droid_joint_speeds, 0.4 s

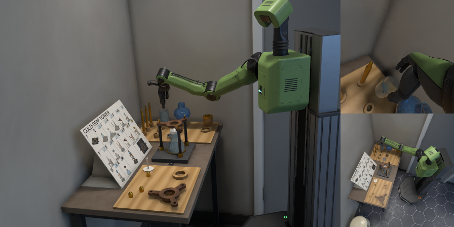R joints 39 46 71 -105 68, 501 -603 130, 0 0 -100, -10 -99 0, 72, tips 14 3 124, 24 90 125, 6 90 125, -10 40 66. Torso joints 581. Base. Camera 719 1469 780, -12 -94 -32, -99 15 -8

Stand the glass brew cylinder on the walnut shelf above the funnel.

[-0.13, -0.06, -0.09, 0.19, 0.11, 0.25, 0.000, 0.000, 0.000, 0.000, 0.000, 0.000, 0.000, 0.000, 0.000, 0.000, 0.000, 0.000, 0.000, 0.000, 0.000, 0.000]
